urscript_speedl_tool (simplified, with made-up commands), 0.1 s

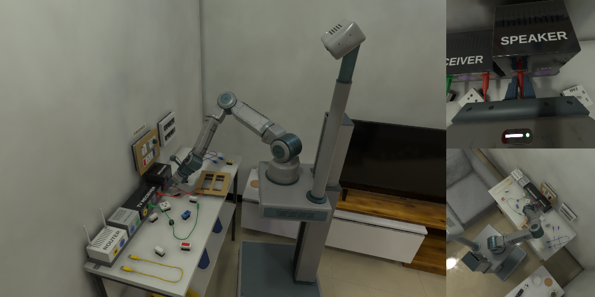R -279 901 1157, -64 75 17, 26 1 97, 11. Camera 961, 1 51 86, 100 -1 0

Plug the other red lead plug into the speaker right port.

speedl(in_tool([-0.004, -0.001, -0.001, -0.04, 0.00, -0.01]), a=5)
rq_move(196)
